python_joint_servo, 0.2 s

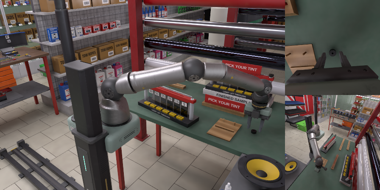R joints 65 69 31 51 -31 67 -40, 462 -557 35, -1 0 -100, 0 -100 0, 44. Torso joints 564. Base. Camera -654 -767 715, 69 58 -43, 63 -78 -4
arm.servo_j([1.139, 1.200, 0.536, 0.896, -0.547, 1.166, -0.691])
arm.gripper.move(0.044)
torso.move(0.564)
base.move(0.000, 0.000, 0.000)

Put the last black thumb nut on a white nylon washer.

arm.servo_j([1.146, 1.235, 0.563, 0.889, -0.588, 1.150, -0.676])
